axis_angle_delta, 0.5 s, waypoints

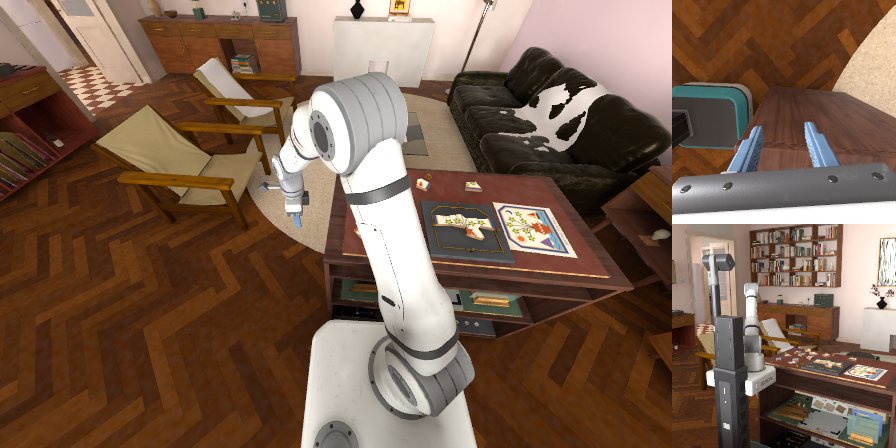R 493 311 930, 0 0 -100, 99 13 0, 48. Base. Head 3 52. Camera -2 155 1530, 62 3 -78, 5 -100 0

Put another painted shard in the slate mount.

position: 0.0 0.1 0.1
base: -0.2 0.2 -3.3
